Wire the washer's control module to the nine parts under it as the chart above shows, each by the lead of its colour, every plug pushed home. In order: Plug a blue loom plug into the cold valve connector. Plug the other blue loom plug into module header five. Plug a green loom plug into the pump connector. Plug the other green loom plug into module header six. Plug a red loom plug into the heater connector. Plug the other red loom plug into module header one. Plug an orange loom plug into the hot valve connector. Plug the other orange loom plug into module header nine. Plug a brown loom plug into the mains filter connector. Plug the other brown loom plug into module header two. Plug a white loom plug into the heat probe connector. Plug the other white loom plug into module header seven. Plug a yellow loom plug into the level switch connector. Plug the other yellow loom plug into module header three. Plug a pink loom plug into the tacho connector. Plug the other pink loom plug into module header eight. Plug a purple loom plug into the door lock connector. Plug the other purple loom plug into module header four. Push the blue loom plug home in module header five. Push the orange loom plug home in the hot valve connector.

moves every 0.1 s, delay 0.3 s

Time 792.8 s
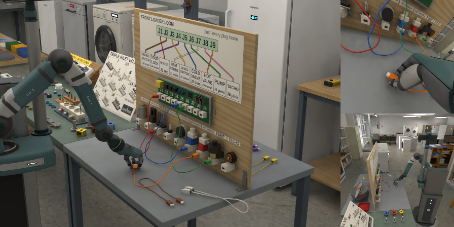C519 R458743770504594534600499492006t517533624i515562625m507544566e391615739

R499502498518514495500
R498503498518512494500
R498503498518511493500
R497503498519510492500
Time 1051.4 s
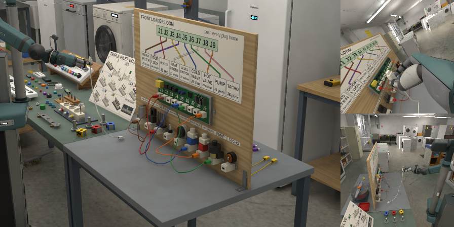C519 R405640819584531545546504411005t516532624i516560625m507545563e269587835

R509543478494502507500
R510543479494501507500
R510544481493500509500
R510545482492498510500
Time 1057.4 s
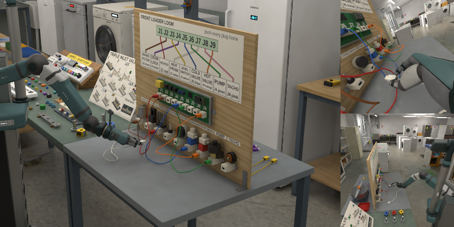C519 R463727801577547542545505411005t516533624i517560626m507545563e348638817

R528502521500496501500
R521502517500497500500
R514501511
R506500505
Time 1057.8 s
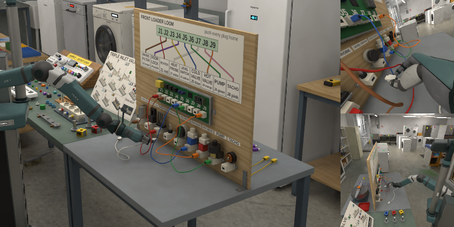C519 R474728809573551546550507414005t516533624i516560626m507545563e353647821

hold
hold
R500499500
hold
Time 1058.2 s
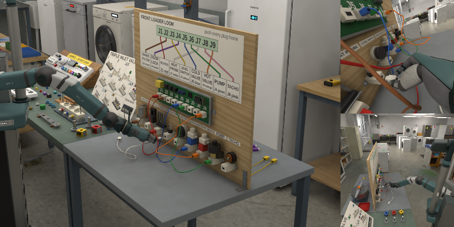C519 R481728814571551548552507415005t515532624i515560626m507545563e355653823

R503500502499499498500
R505500504499499497500
R506499505499499497500
R506499504
R505500503
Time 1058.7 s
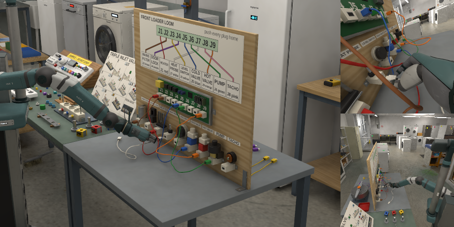C519 R482728815572550548553505415005t515532624i515560626m507545563e355654823

R504500503501500499500
R503498503505502494500
R500498502508503489500
R500500502510504487500
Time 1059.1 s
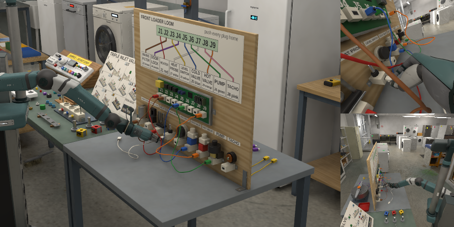C519 R484728816572549549554504416005t515532624i515560626m507545563e356657824

R500501501510503486500
R500502501510503485500
R500502501510502486500
R501501501506501491500
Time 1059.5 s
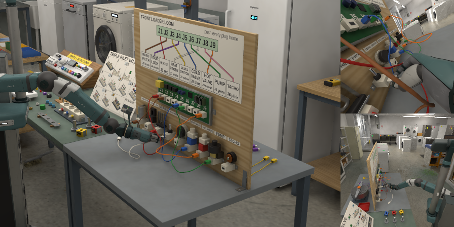C519 R485727817581531550551506414005t513533624i515560626m507545563e356660824

hold
hold
hold
hold
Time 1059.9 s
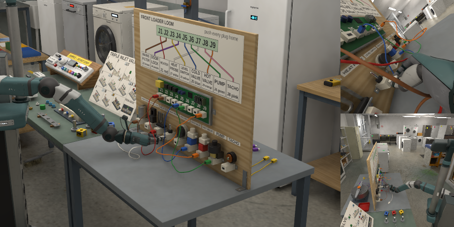C519 R485728817585513550550507414005t513533624i515560626m507545563e357667824

hold
hold
hold
hold
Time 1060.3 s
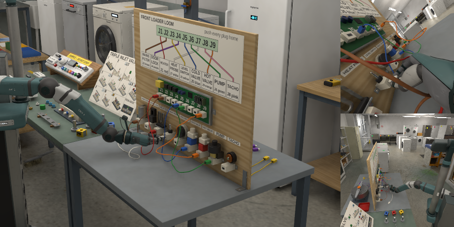C519 R485728817585513550550507414005t512533624i515560626m507545563e357668824

hold
hold
hold
hold
hold
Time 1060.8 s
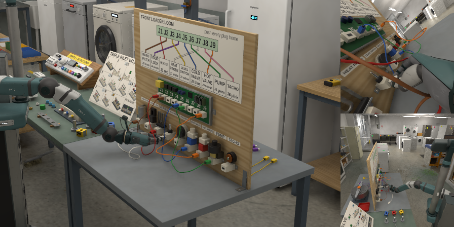C519 R485728817585513550550507414005t512533624i515560626m507545563e357668824

hold
hold
hold
hold
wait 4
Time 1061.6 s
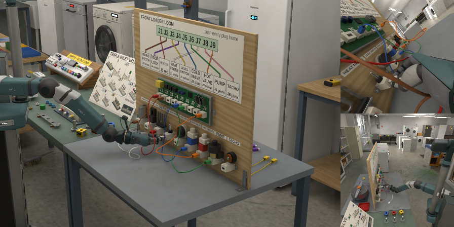C519 R485728817585513550550507414005t512533624i515560626m507545563e357668824

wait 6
R501498501501500500500
R502498501
hold
R502499501501500500500
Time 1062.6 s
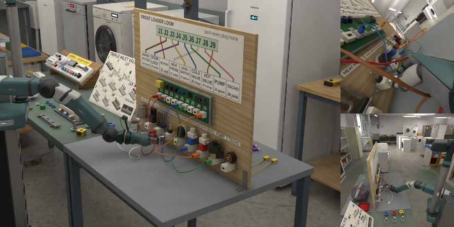C519 R485728817585513550550507414005t512533624i515560626m507545563e357668824

hold
R502499501500500500500
hold
hold
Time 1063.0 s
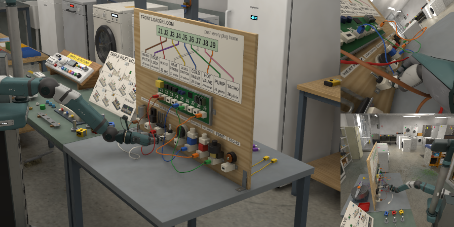C519 R486727818585512550550508414005t513533624i515560626m507545563e357668824

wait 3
Rt504519494i503481492
R502499502t504522492i504477490
Rt505523492i505476490
R503499503499500499500
R504498503
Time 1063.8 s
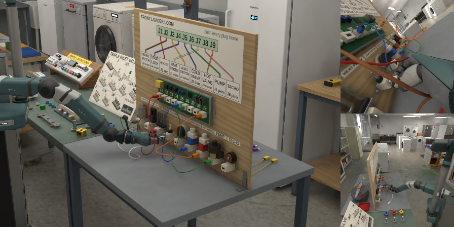C519 R486728818585513550550508414005t513533624i515560626m507545563e357668824

R504499503499500499500
hold
hold
R504500503498500499500t506529488i506471486
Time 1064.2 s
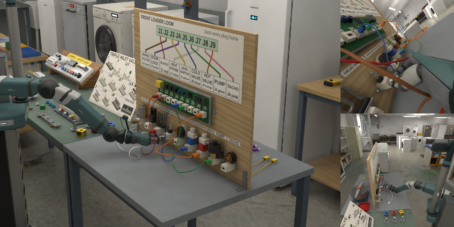C519 R486727818585513551550507414004t512533624i515559625m507545563e357668825

R504500503498499498500t506531487i506469485
R504500503498499498500
R505500504497499498500i506469484
hold
